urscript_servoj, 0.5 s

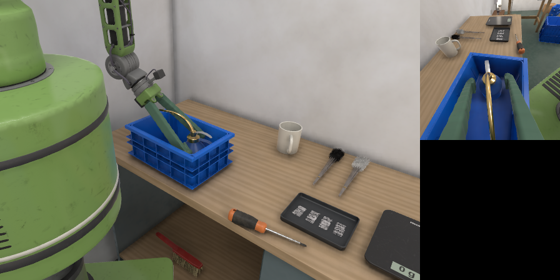R joints 17 71 107 101 -45 -2, 407 -334 888, -31 -63 -71, -89 45 0, 94. Torso joints 215. Camera -438 -278 1387, 86 -11 -50, -12 -99 3
servoj([0.2949, 1.2402, 1.8753, 1.7612, -0.7876, -0.0306])
rq_move(84)
set_torso([0.215])

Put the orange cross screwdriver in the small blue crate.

servoj([0.3788, 0.9849, 2.0939, 1.7536, -0.7456, -0.0958])
rq_move(135)
